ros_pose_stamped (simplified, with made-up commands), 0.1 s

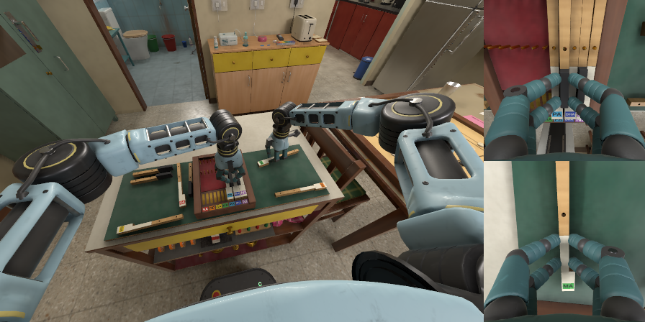R 552 -252 832, 0 0 -100, -99 -17 0, 7, tips 18 -12 130, 19 12 130, -19 12 130, -19 -11 130. L 453 -42 892, 0 0 -100, 0 -100 0, 7, tips 19 12 130, 19 -12 130, -19 -11 130, -19 12 130. Base. Camera 129 -17 1375, 61 -13 -78, -20 -98 0
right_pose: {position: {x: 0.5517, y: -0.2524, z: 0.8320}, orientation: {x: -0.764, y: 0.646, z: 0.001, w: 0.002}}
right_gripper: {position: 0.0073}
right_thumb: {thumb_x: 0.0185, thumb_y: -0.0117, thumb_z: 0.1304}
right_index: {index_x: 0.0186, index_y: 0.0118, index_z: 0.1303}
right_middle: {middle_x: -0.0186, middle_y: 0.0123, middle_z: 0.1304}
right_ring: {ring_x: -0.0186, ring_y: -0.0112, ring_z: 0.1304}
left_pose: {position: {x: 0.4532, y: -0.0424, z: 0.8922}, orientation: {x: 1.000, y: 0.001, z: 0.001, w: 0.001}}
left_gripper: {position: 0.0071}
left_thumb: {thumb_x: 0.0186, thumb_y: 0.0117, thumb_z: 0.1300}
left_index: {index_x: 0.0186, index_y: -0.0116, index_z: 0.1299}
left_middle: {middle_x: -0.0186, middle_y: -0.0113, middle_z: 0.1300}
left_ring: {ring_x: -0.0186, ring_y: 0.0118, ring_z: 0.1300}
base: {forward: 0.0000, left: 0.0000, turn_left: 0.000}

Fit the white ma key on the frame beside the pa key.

right_pose: {position: {x: 0.5500, y: -0.2477, z: 0.8510}, orientation: {x: -0.772, y: 0.636, z: -0.001, w: -0.001}}
right_gripper: {position: 0.0000}
right_thumb: {thumb_x: 0.0184, thumb_y: -0.0058, thumb_z: 0.1280}
right_index: {index_x: 0.0186, index_y: 0.0021, index_z: 0.1261}
right_middle: {middle_x: -0.0186, middle_y: 0.0029, middle_z: 0.1269}
right_ring: {ring_x: -0.0186, ring_y: -0.0016, ring_z: 0.1267}
left_pose: {position: {x: 0.4536, y: -0.0423, z: 0.8936}, orientation: {x: 1.000, y: 0.001, z: 0.001, w: 0.001}}
left_gripper: {position: 0.0079}
left_thumb: {thumb_x: 0.0186, thumb_y: 0.0137, thumb_z: 0.1300}
left_index: {index_x: 0.0186, index_y: -0.0136, index_z: 0.1299}
left_middle: {middle_x: -0.0186, middle_y: -0.0133, middle_z: 0.1300}
left_ring: {ring_x: -0.0186, ring_y: 0.0138, ring_z: 0.1300}
